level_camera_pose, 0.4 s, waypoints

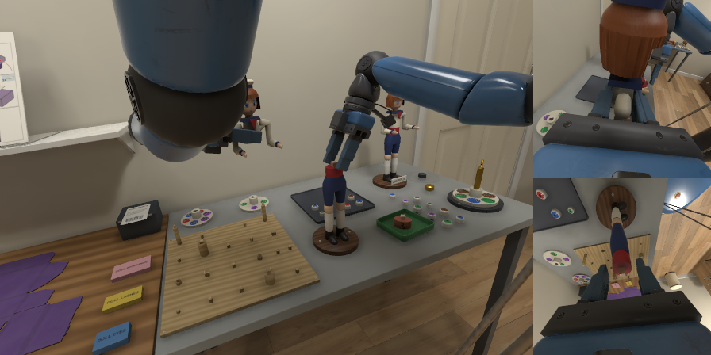R 147 210 578, -42 90 -13, 30 0 -95, 49. L -48 123 586, 87 27 42, 43 0 -90, 34. Base. Camera 1173, -4 37 93, 99 11 0
R537552394458590487530500405049 L488531397587527542543500410034 B500500500

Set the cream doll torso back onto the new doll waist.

R541544408457590488534504406049 L513532395590527535536500407024
